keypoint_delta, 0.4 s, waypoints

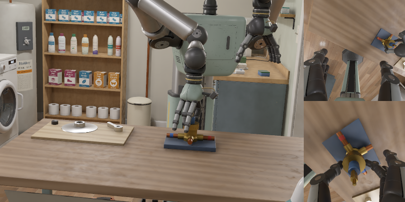R 157 432 1553, 0 100 -1, -54 -1 -84, 48, tips 0 -35 145, 23 78 145, 0 31 146, -23 78 145. L 390 200 1632, 0 100 0, -96 0 -27, 126, tips 0 76 145, 23 -74 147, 0 -74 147, -23 -74 147. Base. Camera 1393, 1 22 97, 100 -4 0

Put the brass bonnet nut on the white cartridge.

R498502504492500489508500514t500529491i500500500m500457481r500501500 L500501499500499500500499500 B500500500
